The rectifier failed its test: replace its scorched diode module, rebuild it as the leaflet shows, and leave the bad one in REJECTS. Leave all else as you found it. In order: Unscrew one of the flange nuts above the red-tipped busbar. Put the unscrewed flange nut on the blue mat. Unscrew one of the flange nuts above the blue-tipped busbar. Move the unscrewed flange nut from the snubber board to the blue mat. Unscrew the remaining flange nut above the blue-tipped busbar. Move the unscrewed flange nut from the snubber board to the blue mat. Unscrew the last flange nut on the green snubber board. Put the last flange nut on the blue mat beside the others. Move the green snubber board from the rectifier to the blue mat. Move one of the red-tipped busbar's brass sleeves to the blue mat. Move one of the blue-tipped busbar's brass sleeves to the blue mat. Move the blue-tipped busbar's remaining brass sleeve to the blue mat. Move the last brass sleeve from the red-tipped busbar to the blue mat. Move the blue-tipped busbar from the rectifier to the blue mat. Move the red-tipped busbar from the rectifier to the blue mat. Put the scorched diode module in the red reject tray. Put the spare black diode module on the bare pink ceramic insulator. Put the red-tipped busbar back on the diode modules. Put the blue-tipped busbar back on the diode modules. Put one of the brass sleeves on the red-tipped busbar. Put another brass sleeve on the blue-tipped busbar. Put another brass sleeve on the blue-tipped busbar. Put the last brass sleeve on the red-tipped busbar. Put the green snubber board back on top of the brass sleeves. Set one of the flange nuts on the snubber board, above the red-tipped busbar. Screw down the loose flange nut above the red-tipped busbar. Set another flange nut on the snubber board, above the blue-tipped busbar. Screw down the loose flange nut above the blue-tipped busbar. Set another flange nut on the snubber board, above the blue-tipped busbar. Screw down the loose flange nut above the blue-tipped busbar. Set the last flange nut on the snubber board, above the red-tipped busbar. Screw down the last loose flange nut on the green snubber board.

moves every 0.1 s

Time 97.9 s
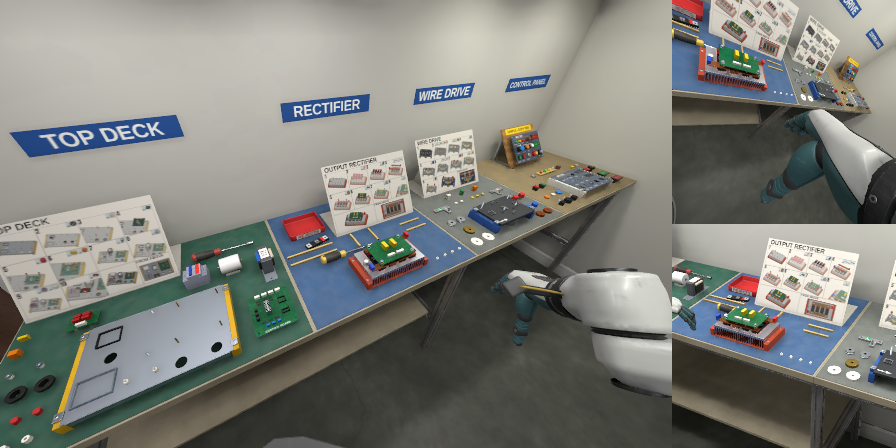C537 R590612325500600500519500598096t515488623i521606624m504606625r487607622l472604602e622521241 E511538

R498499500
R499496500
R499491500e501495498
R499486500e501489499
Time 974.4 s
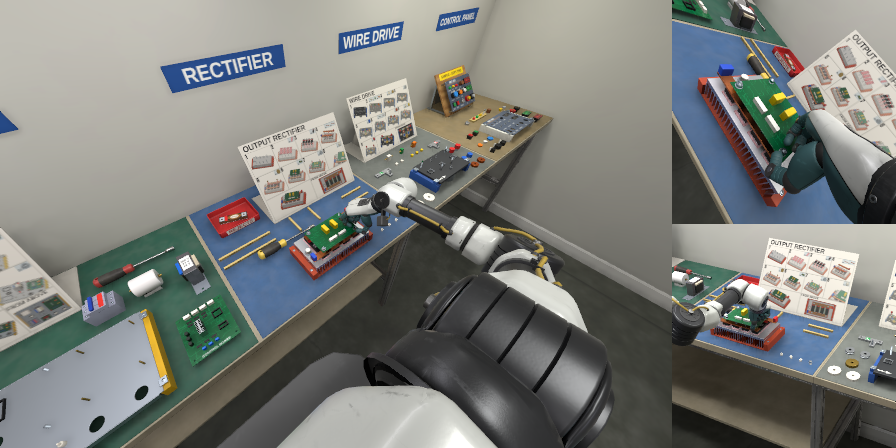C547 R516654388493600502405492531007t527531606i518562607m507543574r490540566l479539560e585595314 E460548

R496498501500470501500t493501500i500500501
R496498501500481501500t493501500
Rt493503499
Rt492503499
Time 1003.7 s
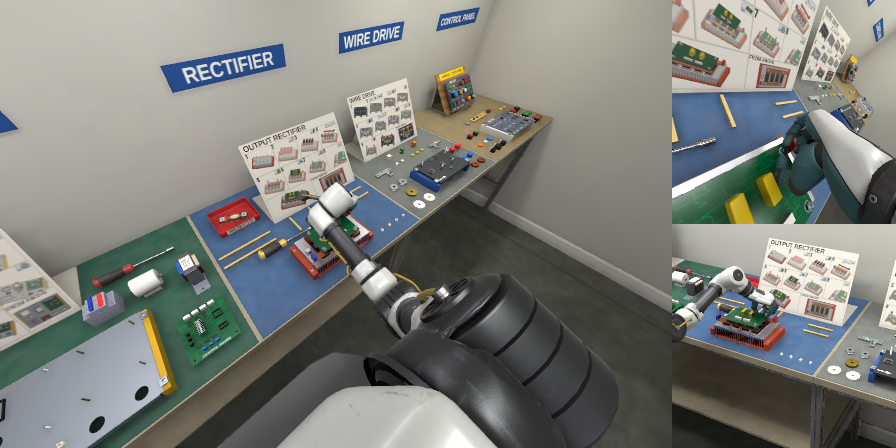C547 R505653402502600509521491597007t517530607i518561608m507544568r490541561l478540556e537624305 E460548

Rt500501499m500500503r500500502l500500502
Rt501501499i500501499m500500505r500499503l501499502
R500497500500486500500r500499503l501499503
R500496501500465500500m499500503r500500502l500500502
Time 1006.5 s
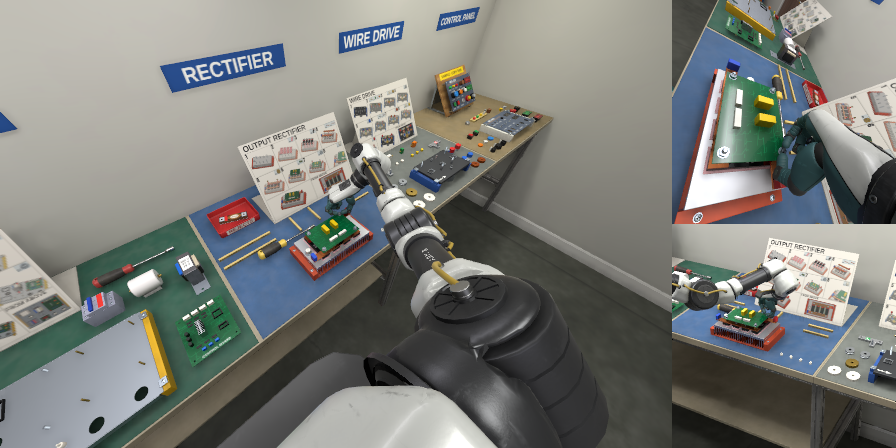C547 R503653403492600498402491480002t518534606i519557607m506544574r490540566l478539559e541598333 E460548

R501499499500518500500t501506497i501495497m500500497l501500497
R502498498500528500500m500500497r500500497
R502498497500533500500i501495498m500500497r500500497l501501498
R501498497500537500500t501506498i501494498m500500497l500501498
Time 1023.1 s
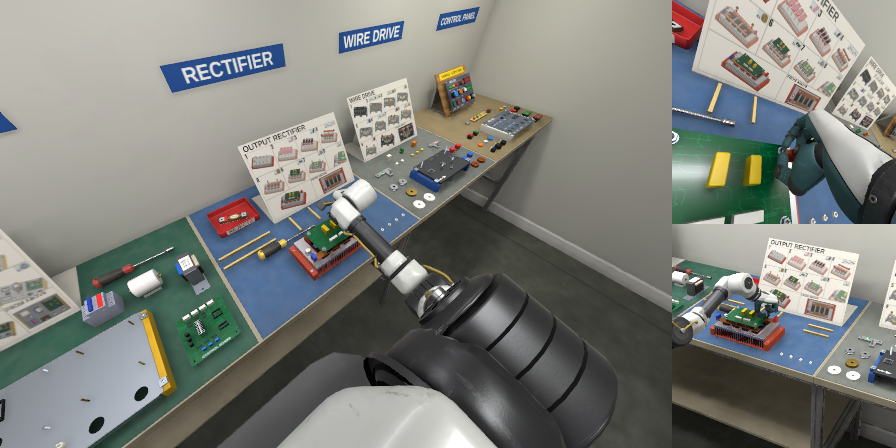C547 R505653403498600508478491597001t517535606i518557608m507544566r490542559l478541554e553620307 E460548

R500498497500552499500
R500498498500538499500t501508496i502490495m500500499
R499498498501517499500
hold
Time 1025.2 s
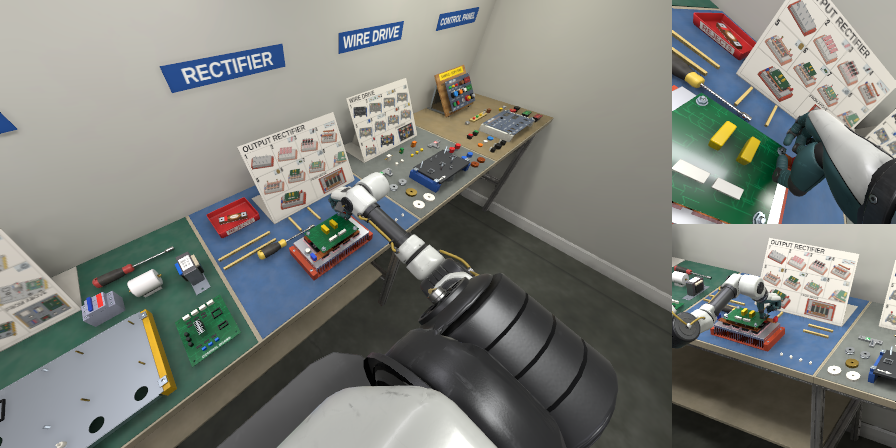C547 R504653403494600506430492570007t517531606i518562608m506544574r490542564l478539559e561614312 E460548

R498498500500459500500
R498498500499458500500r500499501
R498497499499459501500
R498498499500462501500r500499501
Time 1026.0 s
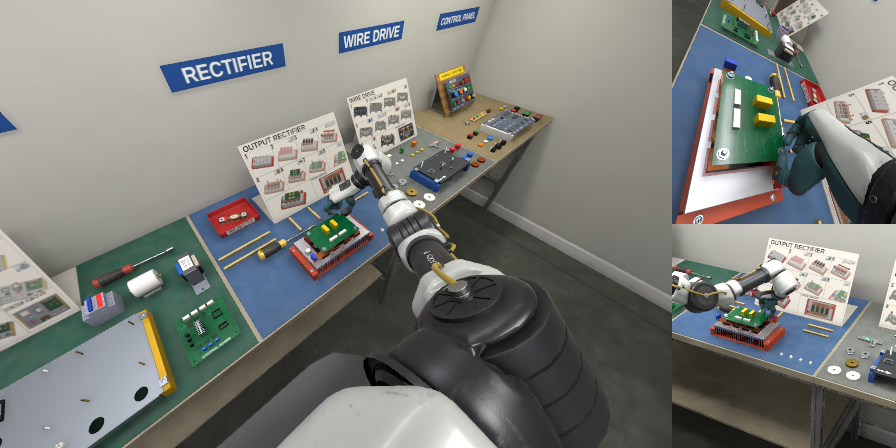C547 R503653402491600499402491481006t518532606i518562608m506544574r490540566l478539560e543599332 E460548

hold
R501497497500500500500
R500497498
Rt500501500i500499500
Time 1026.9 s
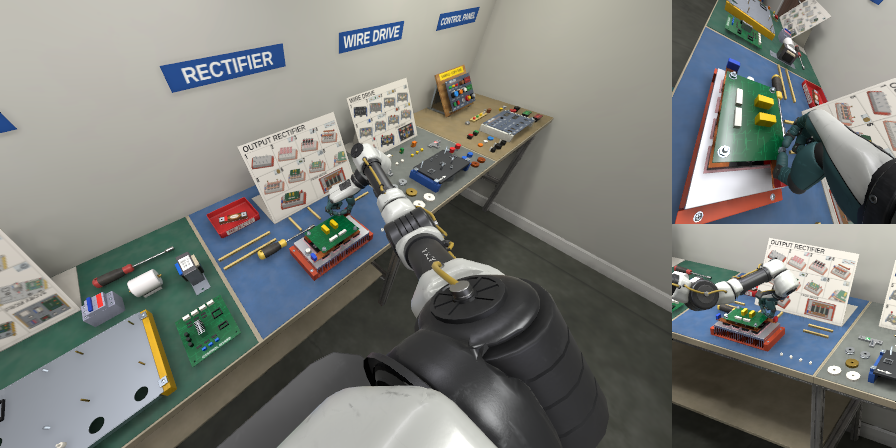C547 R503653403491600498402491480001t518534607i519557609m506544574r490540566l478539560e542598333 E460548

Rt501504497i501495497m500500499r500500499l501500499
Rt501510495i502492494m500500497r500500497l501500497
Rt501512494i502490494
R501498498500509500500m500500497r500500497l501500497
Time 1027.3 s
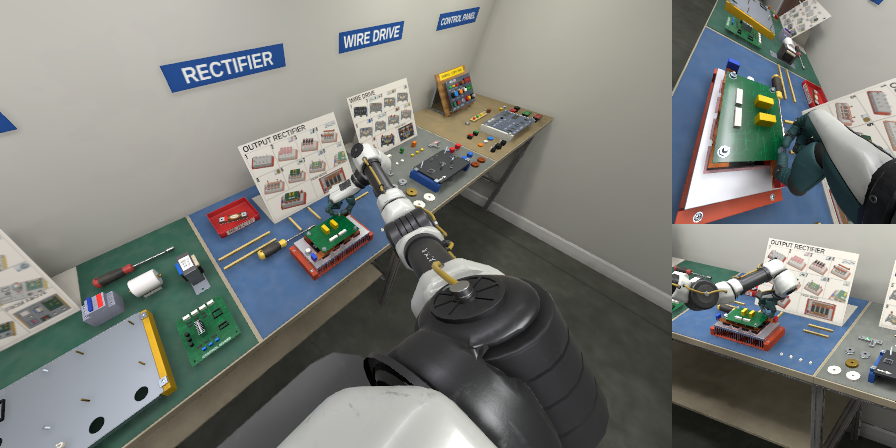C547 R503653403491600498402491480001t518534606i519557607m506544571r490540563l479539557e542598333 E460548

R501499498500522500500t501512493i501488493m500500497r500500497l501500498
R501499498500530500500i501488493m500500497l500500498
R501499498500534500500m500500497r500500497l500500498
R501499498500538500500
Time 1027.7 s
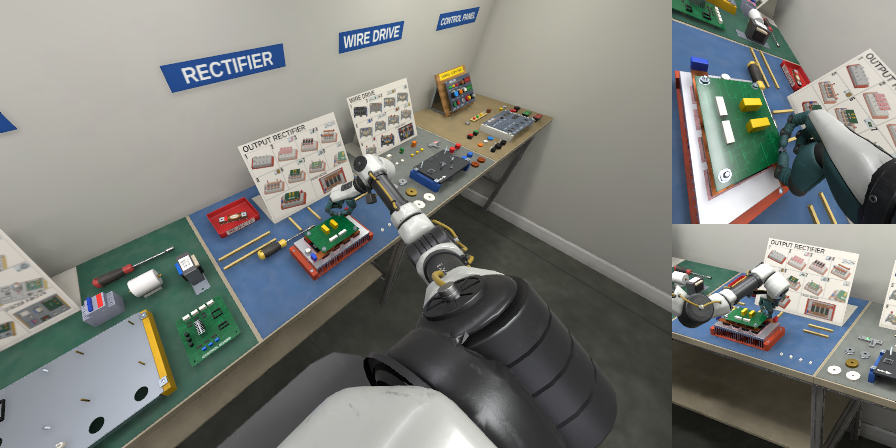C547 R503653403492600501402492517000t517535606i523556608m506544568r490540560l479539554e555605325 E460548

R501499498501540500500t503512494m500500497r500501497l500501498
R501499498501540500500
R500499498500541500500m500500497l500501498
R500499498500541500500m500501498r499501499
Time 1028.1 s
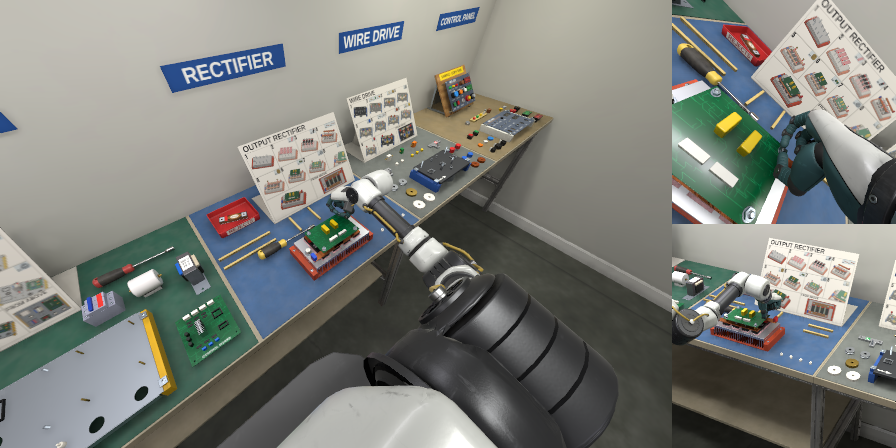C547 R504653403494600505428492568000t518535606i522556608m506544565r490541557l479540552e562613314 E460548

R500499498501543500500
R500499498501545500500
R500499498501548500500m500501499r500501499l500501499
R500499498500552499500
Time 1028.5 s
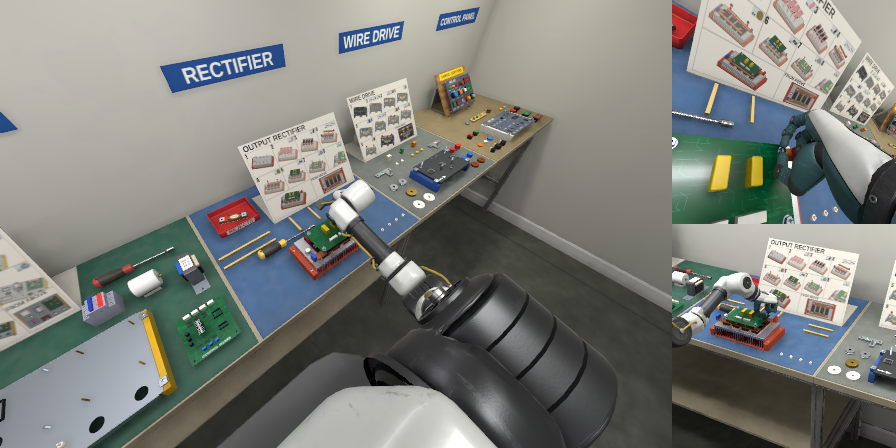C547 R505653403498600509483491598001t518535606i522556608m506545563r490542557l478541551e549622306 E460548

R500498498500543499500
R499498499500523499500
hold
hold
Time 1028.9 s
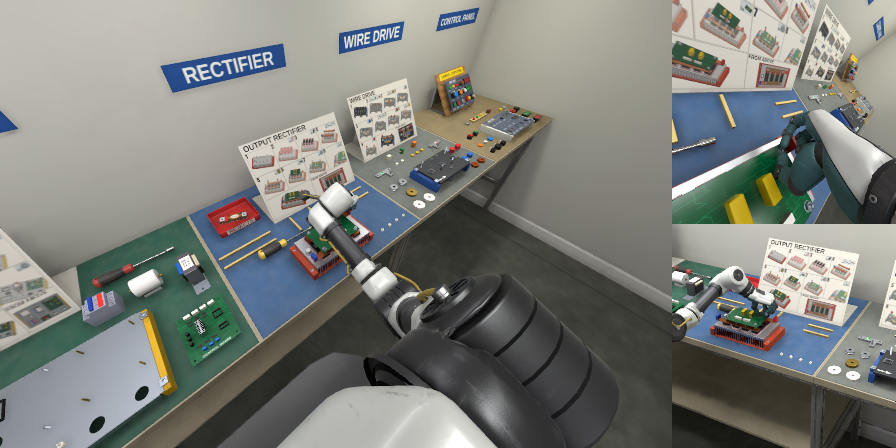C547 R505653402501600508521491597001t518535606i522556608m506545562r490542556l478542551e537624305 E460548

Rt502509495i499490494r500501500
Rt501503498i500497498r500501500
Rt500499500i500501500r500499500
Rt500497500i501504500r500499500
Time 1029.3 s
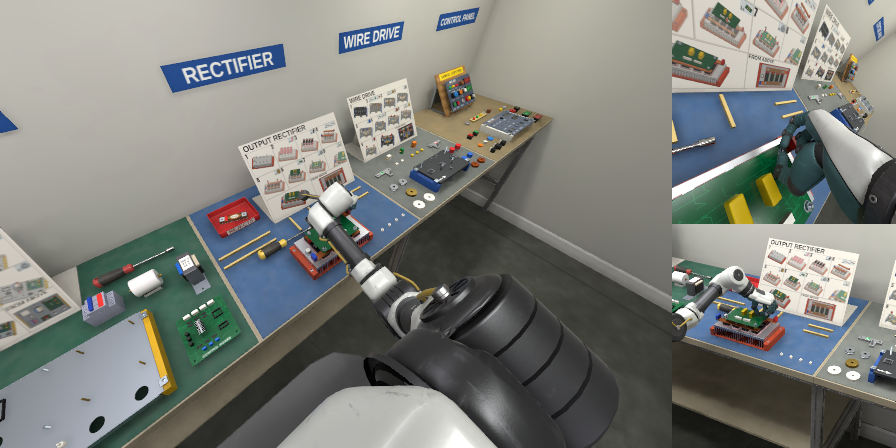C547 R505653402502600508521491597002t518534606i522556608m506545562r490543556l478542551e537624305 E460548

Rt500495501i501505500
Rt500496500
Rt499500500i499503500m500499505r500498502l500500503
Rt500502500i497502500m500498507r500499506l500499503
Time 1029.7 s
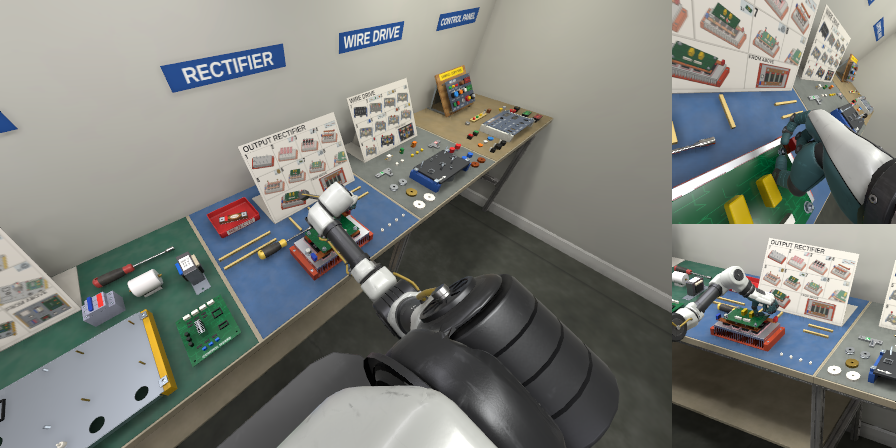C547 R505653402502600508521491597008t518530607i523561608m506545564r490541557l478541551e537624305 E460548

R500498499500497500500i496501500m500498507r500499505l501498506
R500497499500478500500m500500506l500499504
R500496500500458500500i498500500m500500505r500500502
R501496500500451500500r500500502l500500502
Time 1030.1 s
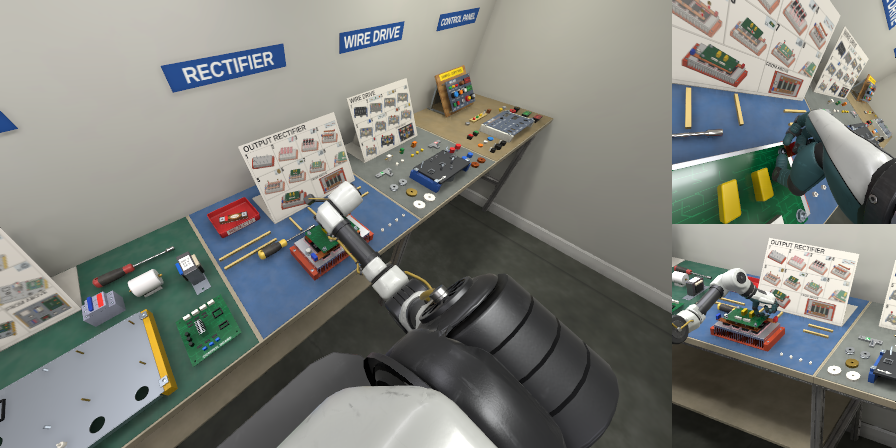C547 R505653403500600508492492599006t518532607i519562608m506544573r490540562l478540557e547623306 E460548

R500496500500452501500r500500502
R499497499500454501500r500500502
R498498499500456501500r500500502l501500501
R498499499500457500500r500500502
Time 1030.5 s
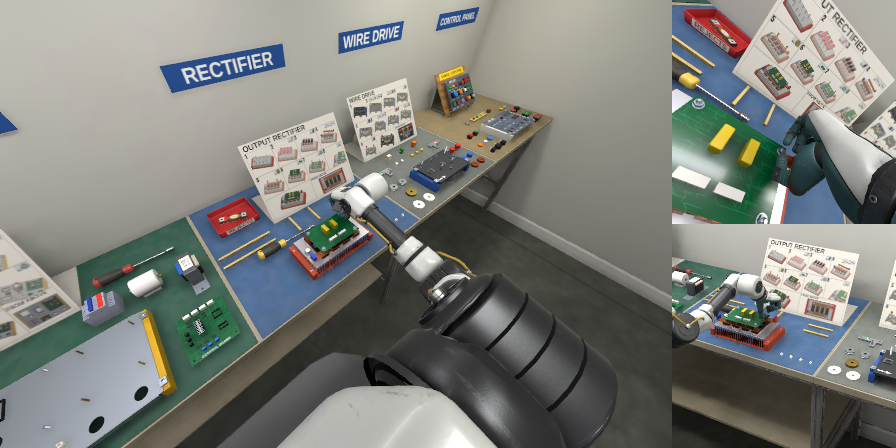C547 R504653403495600506432492573006t518532607i518562608m506543574r490540564l478540558e561614313 E460548

R498498500500458501500
R498498500500458501500l500499501
R498498500500459501500
R498498499500463501500
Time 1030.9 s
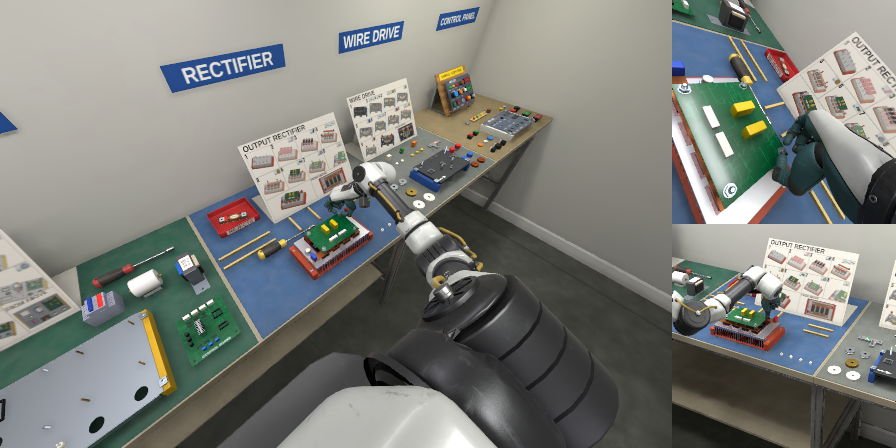C547 R504653403492600503403492523006t518532607i518562608m506543574r490540566l479539560e557606323 E460548

R498498498499466500500
R498499497499469500500
R498498497500479500500
hold
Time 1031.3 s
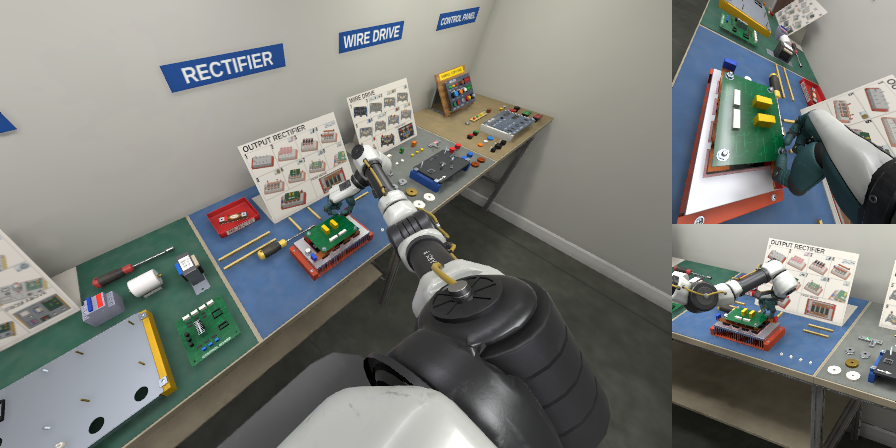C547 R503653402491600498402491481006t518532607i518562608m506543574r490540566l479539560e542598333 E460548

hold
R501498498500500500500
hold
hold
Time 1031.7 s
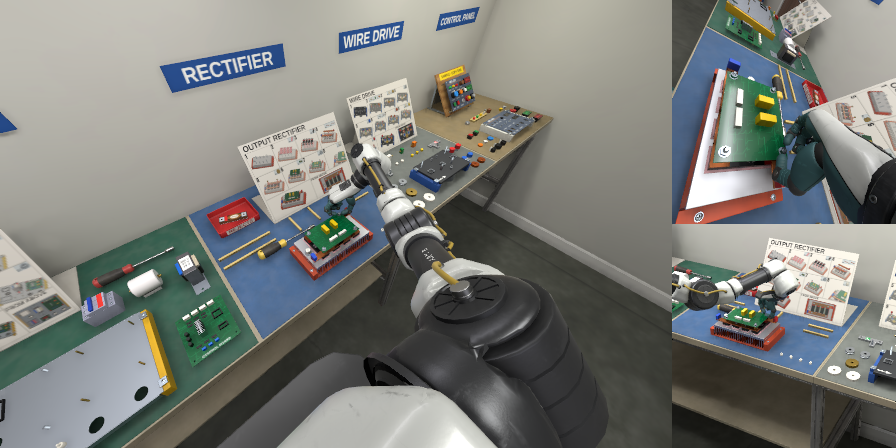C547 R503653403491600498403491479006t518532607i518562608m506543574r490540566l479539560e541598334 E460548

Rt500505500i501495500
hold
Rt499502500i500495500
Rt500498499i500495500
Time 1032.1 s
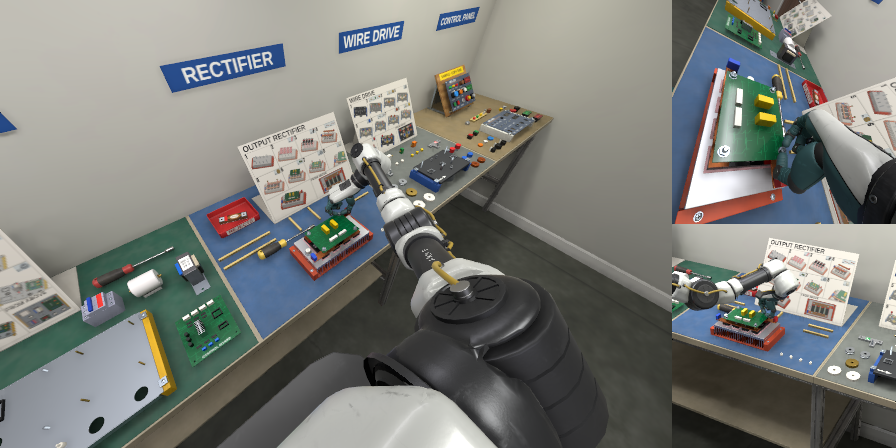C547 R503653403491600498402491480002t518534607i519558608m506543574r490540566l479539560e541598334 E460548

Rt500500499i500498499
Rt501504497i501496497m500500498r500500499l500501498
R501498498500502500500m500500497r500500497
R501498499500512500500t501506497i501495497m500500497l501500497
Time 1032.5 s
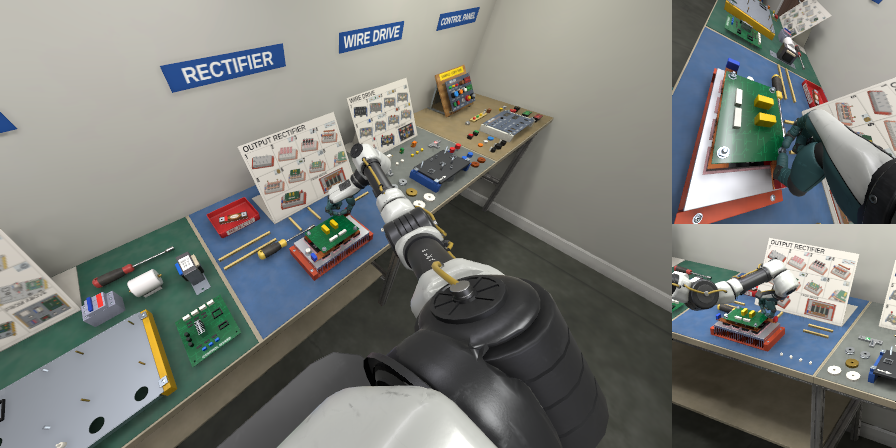C547 R503653402491600498402491481001t518534606i519557608m506543572r490540565l478540558e542598333 E460548

R502498499501525500500t501507497i501494497m500500497r500500497l501500498
R502498498501532500500i501493497m500500497r500500497l500500498
R502498497500535500500t500507497m500500497l500501498
R501498497500538500500t501507497i501492496m500500497r500501498l500501498
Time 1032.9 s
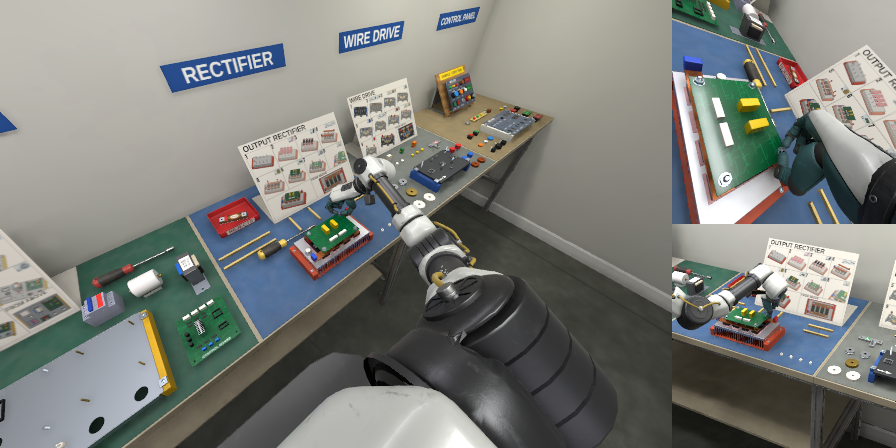C547 R504653403492600502403492522000t517535606i519557608m506543568r490540561l479540555e556606323 E460548

R501498497500540500500t502508496i502491495m500501498l500501498
R501498497500541500500t502509496i502490495m500501498r500501498
R500498497501541500500
R500498497501541500500t502510495i502489494m500500499r499501498l500500499
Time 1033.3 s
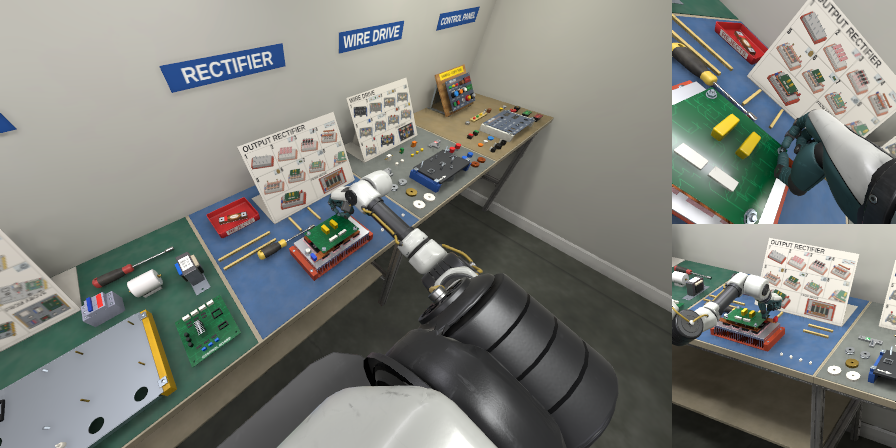C547 R504653403494600506430492571000t517535607i519556608m506544566r490541559l478541553e562613313 E460548

R500498497501544500500t502511494i502488493m500500499
R500498497500546500500
R499498497500550500500t503512493i500487491m500500498r500501498l500501499
R499498496500551499500
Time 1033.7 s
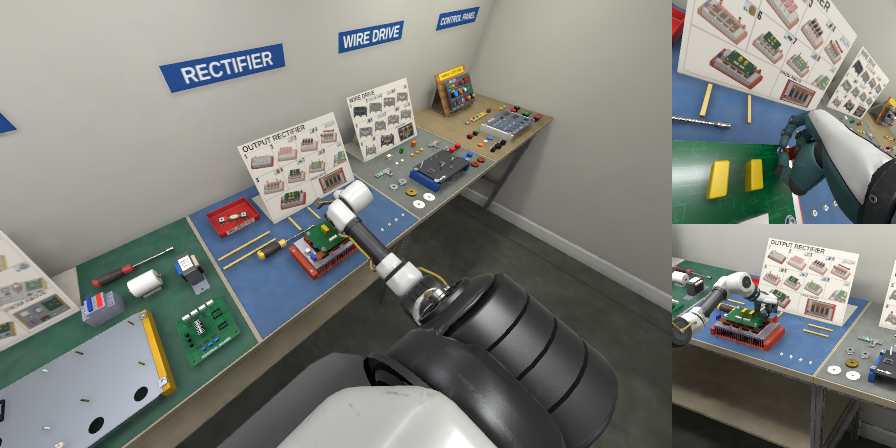C547 R505653403498600508489491599000t516536607i522556609m506544564r490542557l478541552e548623305 E460548

R499498497500537498500
R499498498
R499498498500504499500
hold
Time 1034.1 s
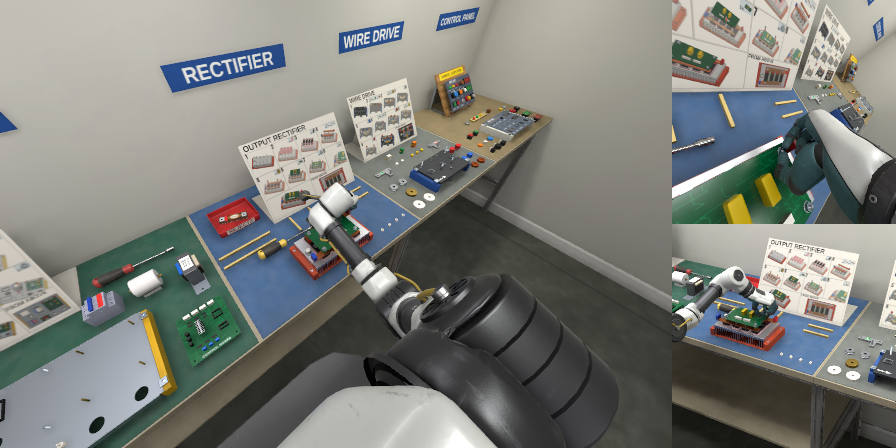C547 R505653402502600509521491597000t517536606i518556608m506544563r490543556l478542552e537624304 E460548

hold
Rt502510495i502489493m500501499l500500499
Rt501504498i501495497m500501500
Rt500499500i500501500m500499500l500500501
Rt500497501i500503500m500499501l500500501
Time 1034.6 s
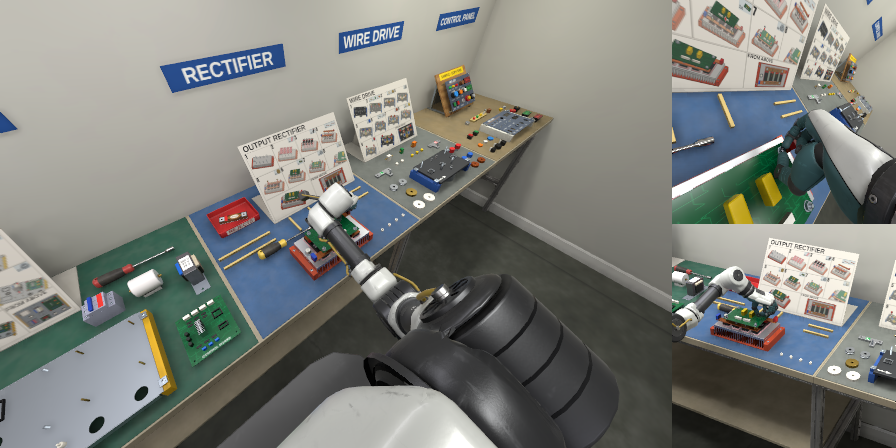C547 R505653402502600509522491597001t517535607i518557608m506544563r490543556l478542552e537624304 E460548

Rt500495501i499505500
hold
Rt500499499i499503499m500500502r500499502l501500501
Rm500499506r500499504l501499503
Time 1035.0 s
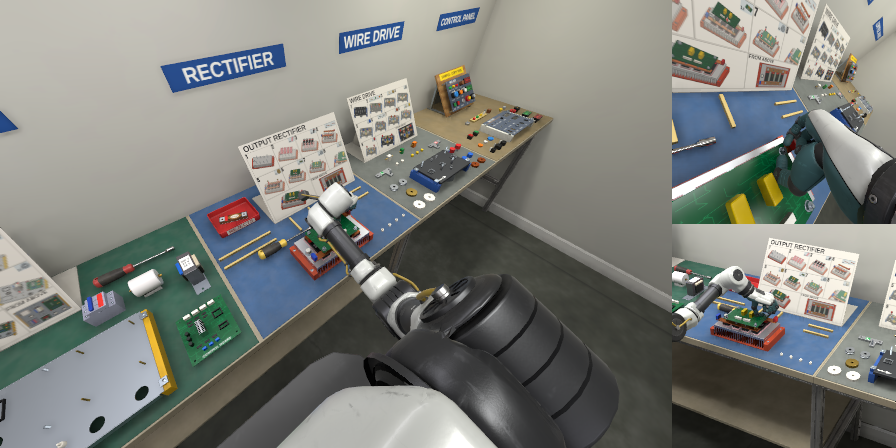C547 R505653402502600508521491597007t517531607i518562608m506544565r490542557l478542552e537624305 E460548

R500498500500498500500m500500506r500499503l501498505
R500497500500482500500m500500506r500499506
R500496500500462500500m500500505l500500503
R501496500500451500500m500500502r500499505l500500502
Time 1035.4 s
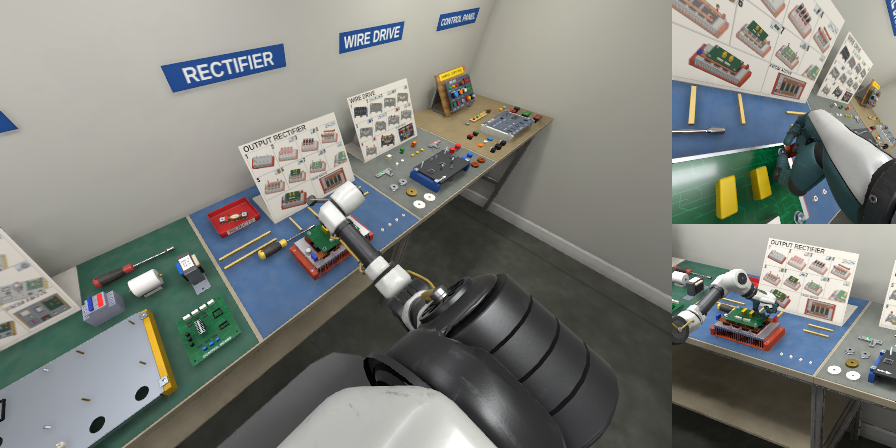C547 R505653403500600508487492599006t517532606i518563608m506543573r490541564l478540557e545623305 E460548

R500496500500451501500m500500502r500500502
R499497499500453501500r500500502
R498497499500456501500r500500501l501499501
R498498499500457500500
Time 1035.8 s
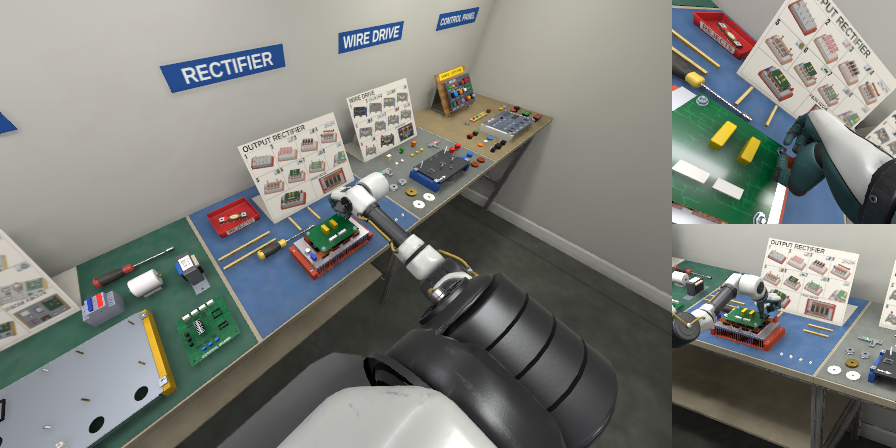C547 R504653403495600506429492570006t517532606i518563608m506543574r490540566l478539559e561614312 E460548

R498498500500458500500
R498498500500458501500
R498498499499460501500
R499498499499462501500
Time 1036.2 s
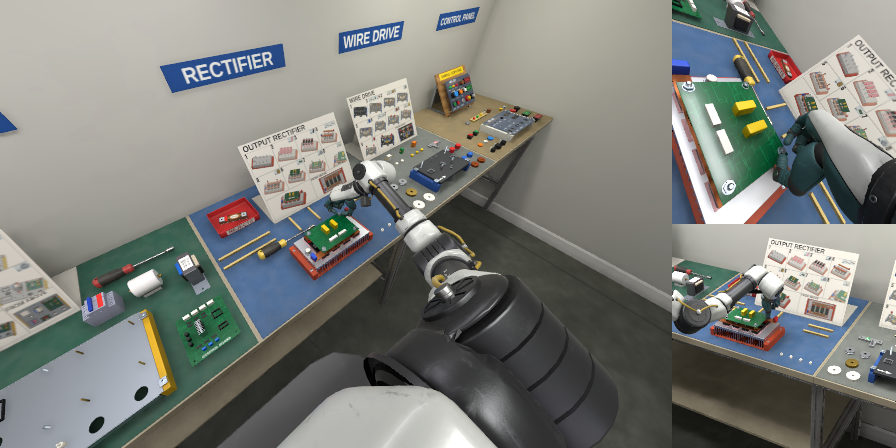C547 R503653403492600502402492519006t517532606i518563608m506543574r490540566l479539559e557606323 E460548

R498499498500465501500
R498499498500467500500
R498498497500477500500
R498497497500489500500
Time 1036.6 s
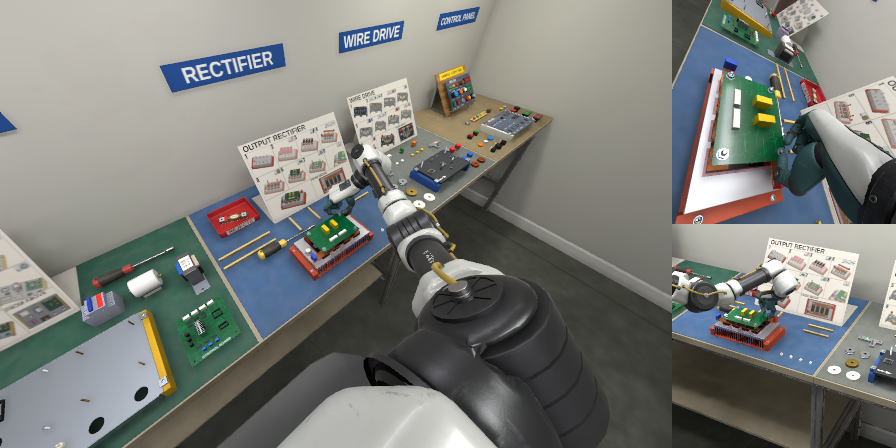C547 R503653402491600499402491480006t517532606i518563608m506543574r490540566l479539559e543599332 E460548

hold
hold
hold
hold
Rt500505500i500495500
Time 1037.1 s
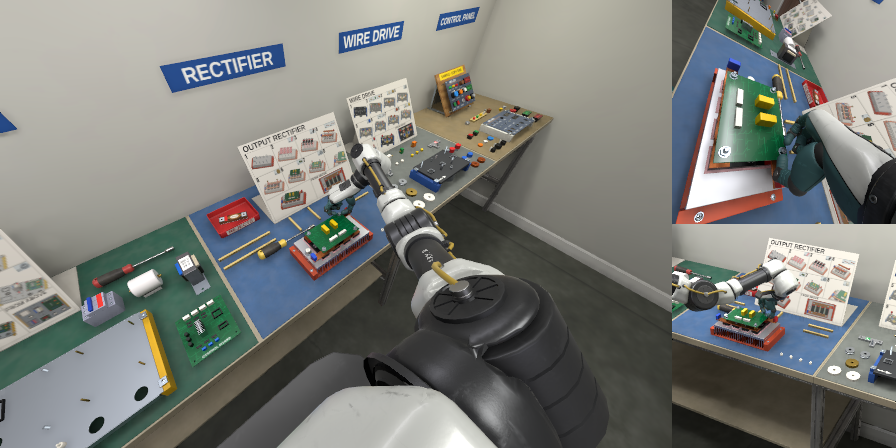C547 R503653402492600499402492480006t517532606i518563608m506543574r490540566l479539559e542598333 E460548

hold
Ri501495500
Rt501498500i501495500
Ri501495500
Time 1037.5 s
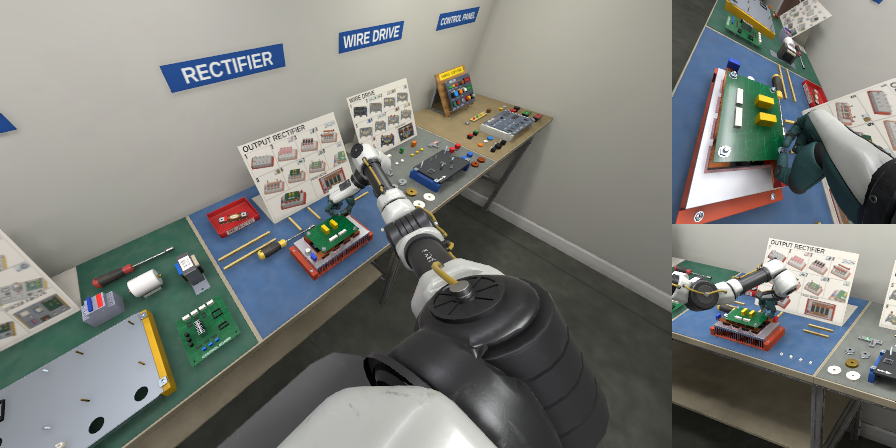C547 R503653402492600499402492480002t517534607i519557608m506543574r490540566l479539559e542598333 E460548

Rt501502498i501497498r500500499
Rt501509496i501495496m500500497r500500497l500500498
Rt501514493i501491493
R500498498500504500500m500500497r500500497l501500497
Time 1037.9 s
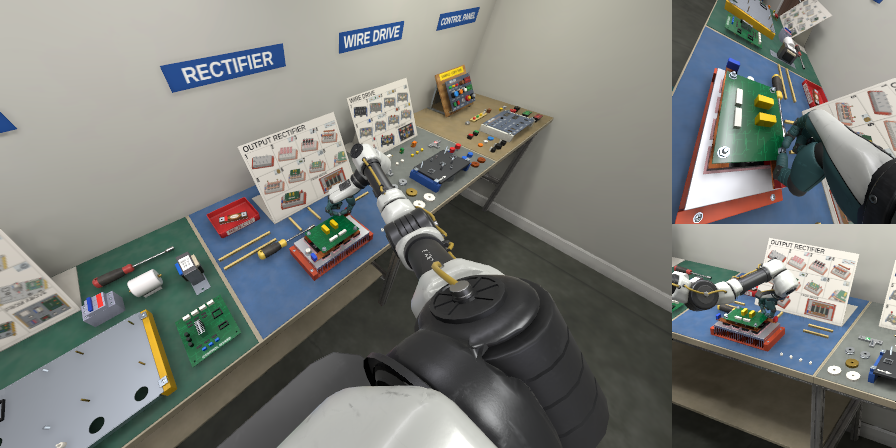C547 R503653402492600498402492480002t518534606i518557608m507543571r490540564l479539558e542598333 E460548

R501498499500516500500t501514493i502488493m500500497r500500497
R501499499500528500500m500500497r500500497l501501498
R501499498500533500500m500500497r500500497l500501498
R501499497500536500500t503513493m500500497r500500497l500500498
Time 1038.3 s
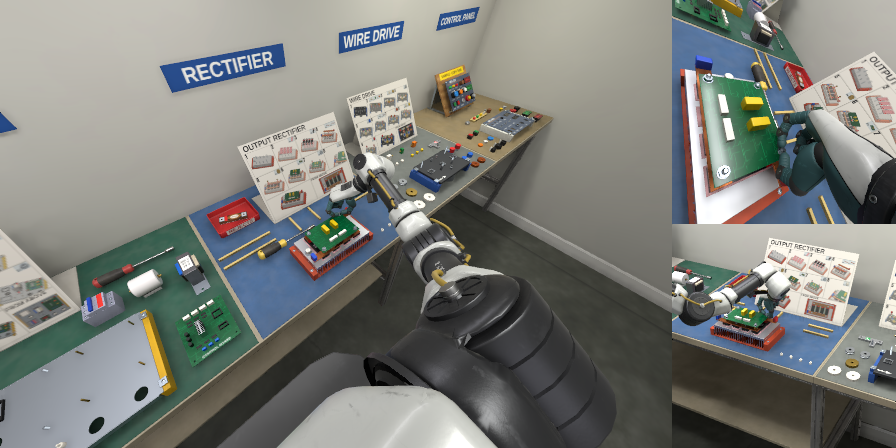C547 R504653403492600501401492513000t514535606i526554607m507543568r490540561l479540555e554605325 E460548

R501499498500539500500t506513493m500500497l500500498
R500499498501540500500m500500497r500501497l500501498
R500499498501541501500
R499499497501541501500t506513493i495489493m500501498l500501498
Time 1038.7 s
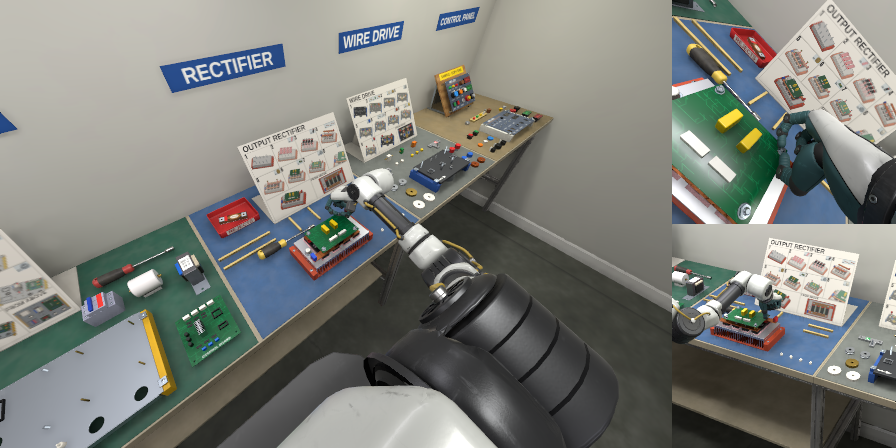C547 R504653403494600505424492564000t515535606i527554607m507544564r490541557l479541552e562612315 E460548

R499499498501542500500
R500499498500544500500t507513492i497488492m500501499r499501499l500501499
R500500499500547500500t505513492i502489493
R500500498500551499500
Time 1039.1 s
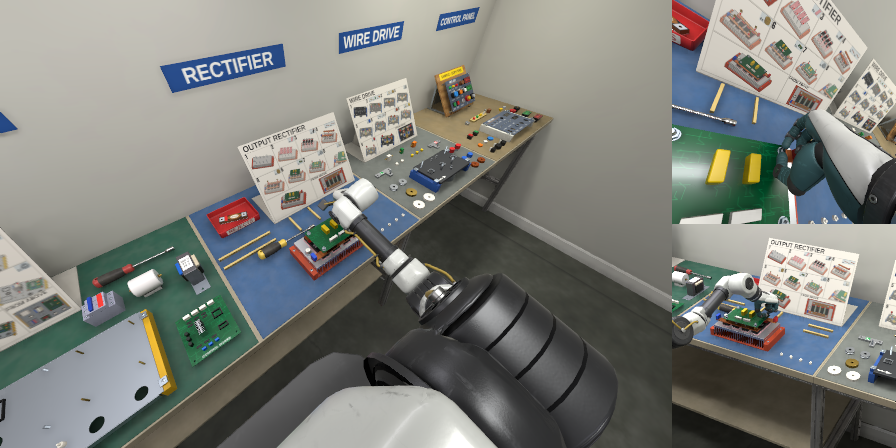C547 R505653403497600508475492597001t519534607i519555608m507545563r490542556l478542551e552621307 E460548

R499499497501549499500i502490494r500502499
R498499498501531499500
R498499499500512499500
hold
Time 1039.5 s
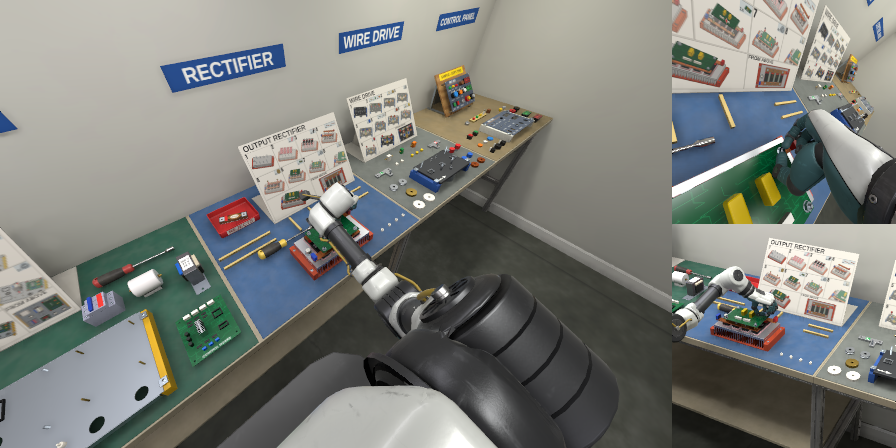C547 R505653402501600509521491597001t519534607i519556608m507545563r490543555l478542551e537624305 E460548

hold
Rt501510495i501492496
Rt500503499i500498499
Rt500499500i500501500
Rt500496500i499504500
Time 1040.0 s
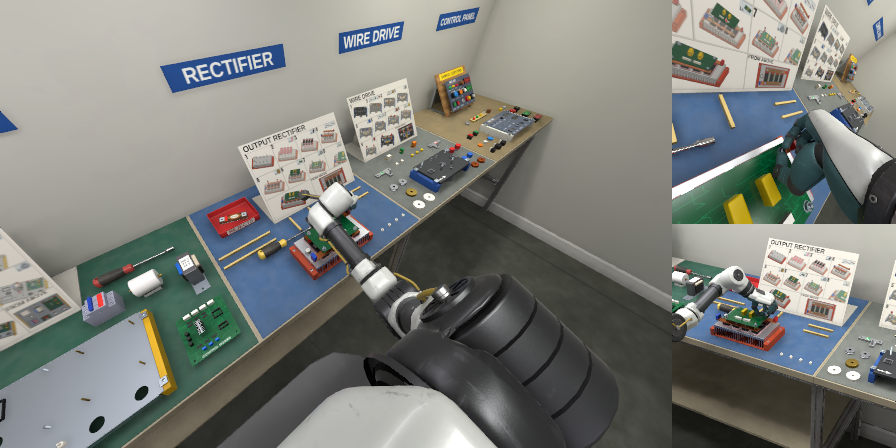C547 R505653402502600509521491597001t519534607i519556608m507545563r490543555l478542551e537624305 E460548

Rt501495500i500505500
Rt500497500
Ri500503500m500499504r500499502l500499501
Rt499501500m500499506r500498506l501498505
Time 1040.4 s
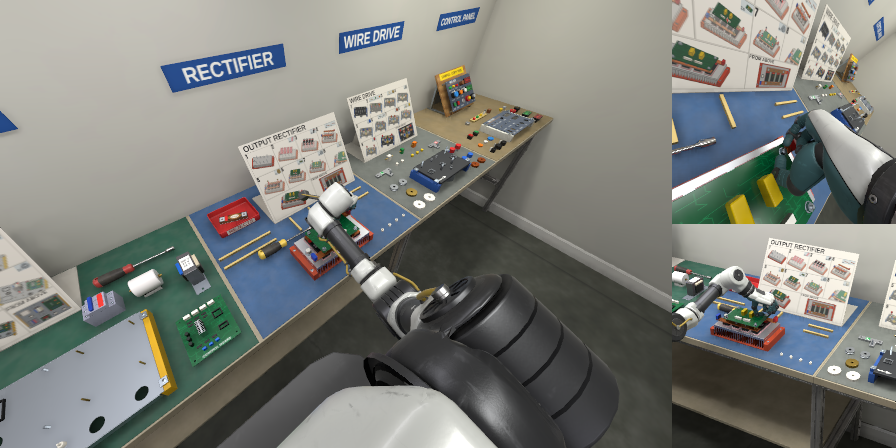C547 R505653402502600508521491597008t519530607i518561608m507544564r490543556l478542551e537624305 E460548

R500498499500495500500m500500506r500498504l500499504
R500497500500476500500m500500506r500497504l501498504
R500496500500457500500t499501499m500500505r500498504l501498503
R501496500500451500500m500500504l501499503
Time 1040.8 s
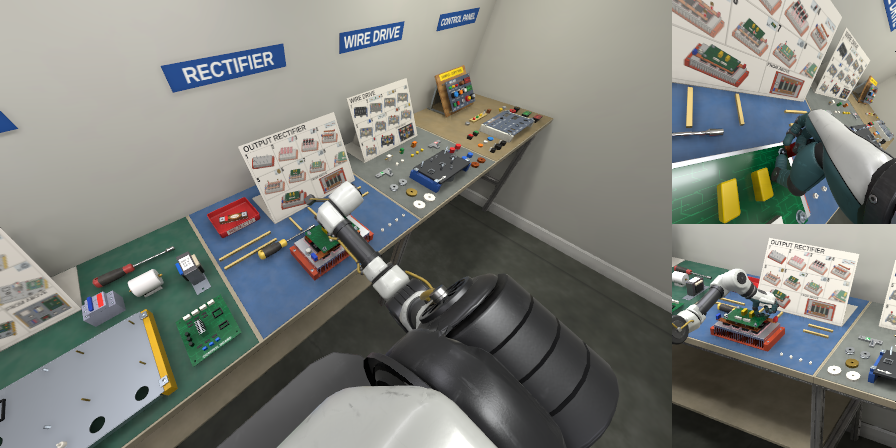C547 R505653403500600508490492599007t518531607i518562608m507544572r490539562l479539556e547623306 E460548

R500496500500452501500
R499497499500454501500r500500502l500500502
R498498499500456501500
R498498499500457500500r500501501l500500501
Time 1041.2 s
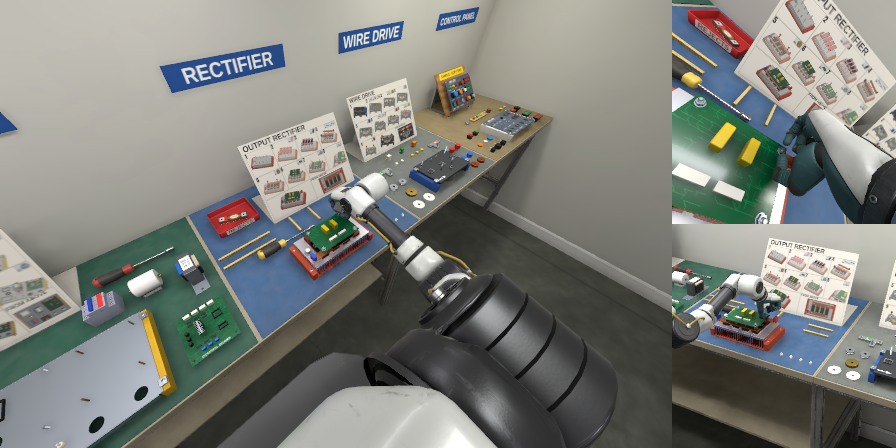C547 R504653403495600506431492572006t518532606i518562608m507544574r490539565l479538559e561613313 E460548

R498498500500458500500r500501501
R498498500500459501500
R498498499499460501500
R499498499500463501500
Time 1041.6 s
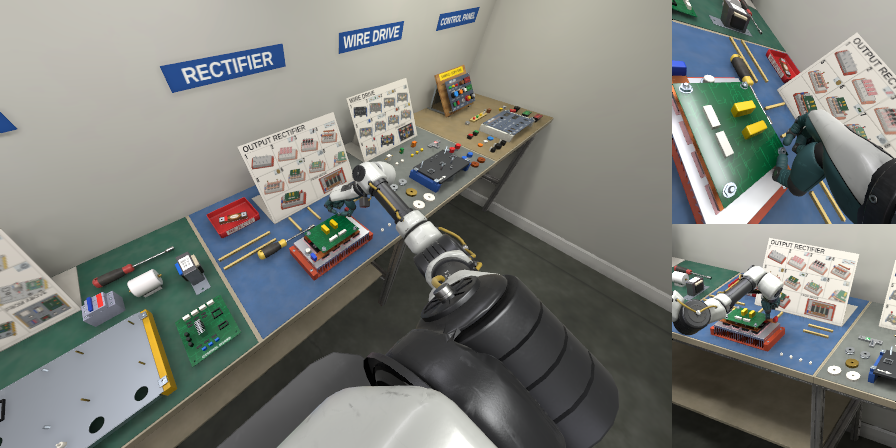C547 R504653403493600502403492521006t518532606i518562608m507544574r490540566l479539559e556606324 E460548

R498499499500466501500
R498499498500470500500
R498498497500481500500
R499497497500492500500
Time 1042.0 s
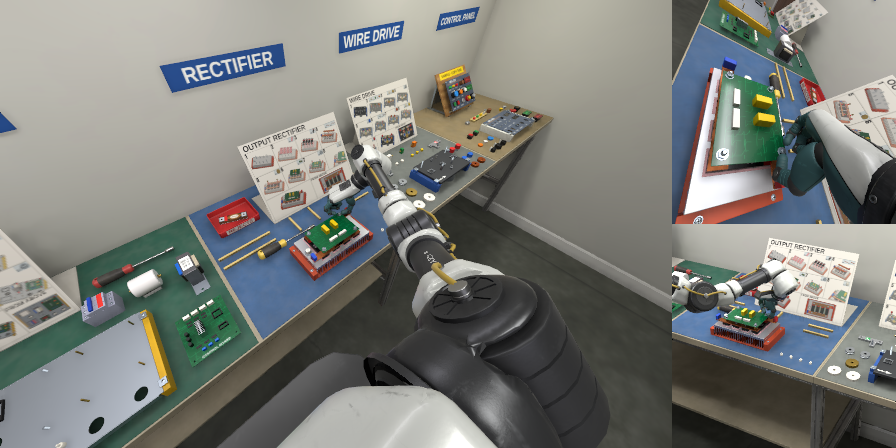C547 R503653403491600499402491481006t518532606i518562608m507544574r490540566l479539559e542598333 E460548

R501498497
hold
hold
hold
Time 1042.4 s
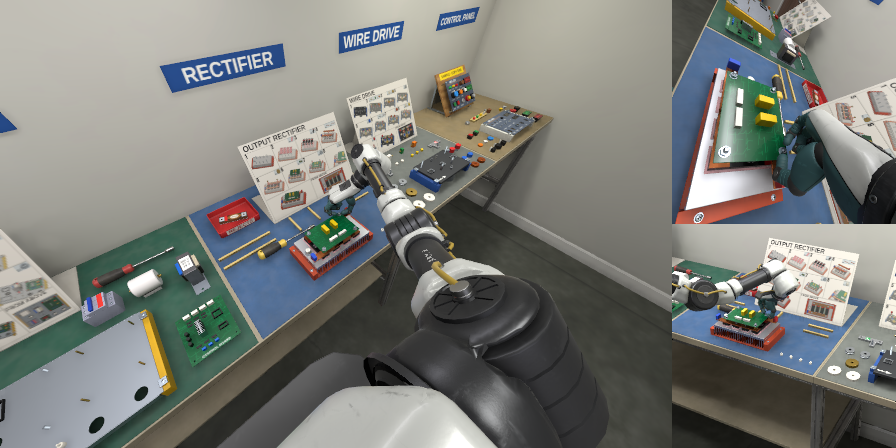C547 R503653402491600499402491480006t518532606i518562608m507544574r490540566l479539559e542598333 E460548

Rt500505500i500495500
hold
Ri500495500
Rt500498500i501495500
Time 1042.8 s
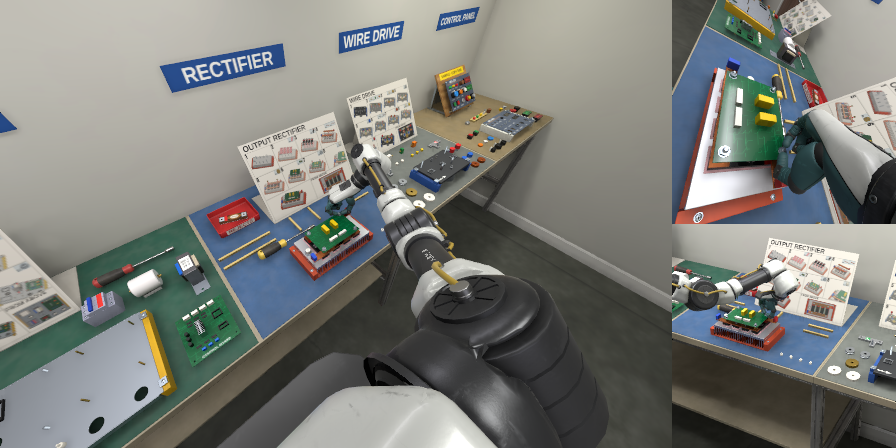C547 R503653403491600499402491480001t517535607i518558608m507544574r490540566l479539559e542598333 E460548

Ri500499500
Rt501503498i501496497m500500499r500500499
R501498499500507499500i501496497m500500497r500500497l500501498
R502498499500520499500t501506497i501495497l501500497
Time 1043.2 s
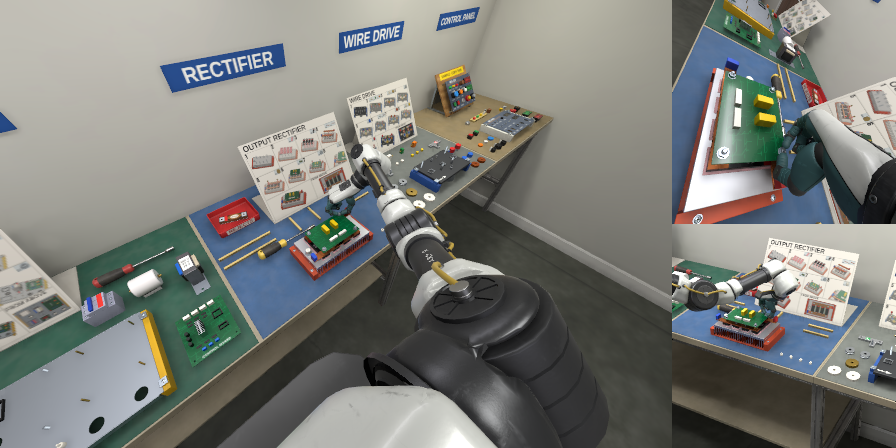C547 R503653403492600499402492483002t518534606i519556608m507544573r490540565l478539559e543599332 E460548

R502498498500529500500t500506497i501494497m500500497r500500497l501500497
R502498498500533500500m500500497r500501497l500501498
R502498498500536500500t501506497i501493497m500500497l500501498
R501498498501539500500t501507497i501492496r500501498
